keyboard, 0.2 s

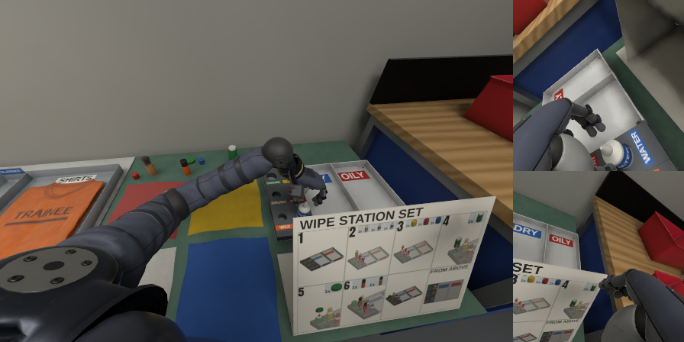R 403 233 111, 0 100 0, 41 0 91, 96, tips 15 -12 123, 21 106 124, 4 106 125, -13 107 122, -28 104 102. L 154 463 343, 0 100 0, -99 0 -17, 44, tips 15 -18 124, 24 -76 126, 7 -77 125, -10 -40 66, -21 -39 60. Base. Head 24 44. Camera 565, 0 69 72, 100 0 0

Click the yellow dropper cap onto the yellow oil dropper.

L> a12 r27 w6 q1 x4 thumb 0 6 1 index 0 -2 0 middle 0 -2 0 ring 0 -1 1
